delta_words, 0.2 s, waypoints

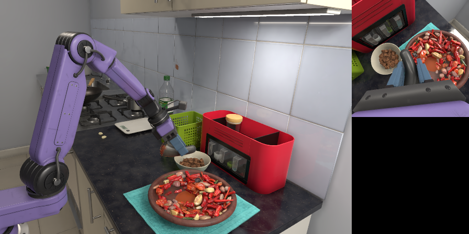R 35 383 775, 58 81 6, 12 -1 -99, 35. Camera 1442, 1 33 94, 100 -4 0

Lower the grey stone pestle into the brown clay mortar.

R right 15 down 14 near 41 cw 6 close 35
